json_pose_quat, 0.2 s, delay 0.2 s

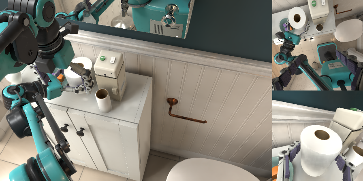R 661 224 920, 77 -54 -34, -57 -82 0, 92. L 485 154 1113, 0 0 -100, 0 -100 0, 116. Camera 163 -146 1663, 53 17 -83, 27 -96 -3
{"right": {"position": [0.661, 0.224, 0.920], "rotation": [0.172, 0.782, -0.244, 0.548], "gripper": 0.092}, "left": {"position": [0.485, 0.154, 1.113], "rotation": [0.000, 1.000, 0.000, -0.001], "gripper": 0.116}}

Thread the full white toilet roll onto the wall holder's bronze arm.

{"right": {"position": [0.601, 0.223, 0.935], "rotation": [0.128, 0.794, -0.273, 0.529], "gripper": 0.088}, "left": {"rotation": [0.000, 1.000, 0.000, 0.000]}}
